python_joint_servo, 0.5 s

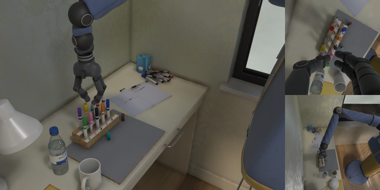R joints 98 23 -121 89 -64 9 -43, 813 -126 220, -4 -2 -100, -95 -32 5, 10, tips 0 -17 176, 15 16 178, -15 16 178. Torso joints 864. Base. Camera 151 670 922, 39 -74 -56, -87 -48 3
arm.servo_j([1.709, 0.406, -2.114, 1.559, -1.122, 0.155, -0.746])
arm.gripper.move(0.010)
arm.move_thumb(0.000, -0.017, 0.176)
arm.move_index(0.015, 0.016, 0.178)
arm.move_middle(-0.015, 0.016, 0.178)
torso.move(0.864)
base.move(0.000, 0.000, 0.000)

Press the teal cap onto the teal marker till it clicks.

arm.servo_j([1.649, 0.464, -2.181, 1.711, -0.990, 0.003, -0.951])
arm.gripper.move(0.013)
arm.move_thumb(0.000, -0.018, 0.177)
arm.move_index(0.015, 0.017, 0.178)
arm.move_middle(-0.015, 0.017, 0.178)
